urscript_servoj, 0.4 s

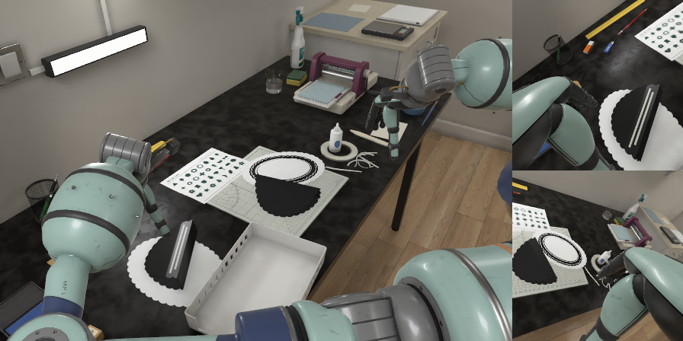R joints 112 21 -81 108 -103 98 -95, 492 1 301, 0 0 -100, 100 0 0, 96, tips 15 -12 123, 21 106 124, 4 106 125, -13 107 122. L joints 33 93 -17 109 83 -86 57, 439 501 196, -13 -25 -96, -78 -57 26, 96, tips 15 12 123, 21 -106 124, 4 -106 125, -13 -107 122. Torso joints 279. Camera -210 395 773, 80 -14 -59, -18 -98 -1
servoj([1.9529, 0.3635, -1.4092, 1.8798, -1.8006, 1.7061, -1.6629]) # right
rq_move(0) # right
set_thumb([0.015, -0.012, 0.123]) # right
set_index([0.021, 0.106, 0.124]) # right
set_middle([0.004, 0.106, 0.125]) # right
set_ring([-0.013, 0.107, 0.122]) # right
servoj([0.5680, 1.6184, -0.2884, 1.9062, 1.4427, -1.4973, 1.0007]) # left
rq_move(0) # left
set_thumb([0.015, 0.012, 0.123]) # left
set_index([0.021, -0.106, 0.124]) # left
set_middle([0.004, -0.106, 0.125]) # left
set_ring([-0.013, -0.107, 0.122]) # left
set_torso([0.279])

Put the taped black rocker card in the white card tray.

servoj([1.9575, 0.3643, -1.4122, 1.8795, -1.7972, 1.7035, -1.6625]) # right
servoj([0.9134, 1.4096, -0.6791, 1.8966, 1.2085, -1.7009, 1.3294]) # left
